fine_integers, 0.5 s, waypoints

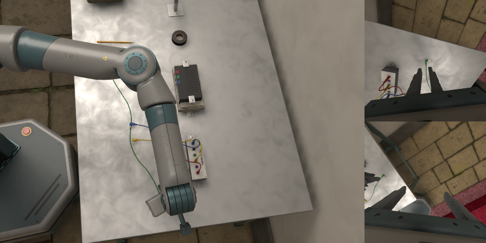R 694 -77 213, 0 0 -100, 0 -100 0, 128. L 683 207 56, -19 10 -98, -46 -89 0, 22. Camera 748 30 1179, -12 35 -93, 85 53 8
69360,-7712,21259,31402,-15,-32,12800,68274,20655,5644,-29867,7273,3173,2188

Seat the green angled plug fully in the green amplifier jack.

69363,-7687,21252,31405,-13,-17,12800,68056,20025,1275,-29301,9021,3030,2188
